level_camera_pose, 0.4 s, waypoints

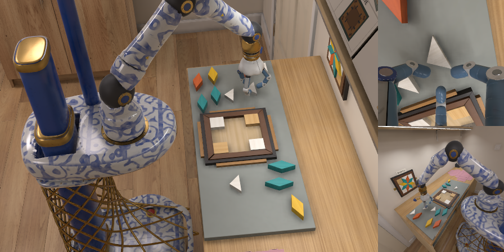R 137 1378 1541, 1 100 -2, 60 -2 -80, 36, tips 0 -27 133, 22 13 132, -22 13 133. Base. Camera 2230, -5 71 70, 100 7 0
R534845635501600498560498420036t500500500i500500500m500500500 B500500500

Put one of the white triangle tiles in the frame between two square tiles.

R535847642500600499559499419036t500501500
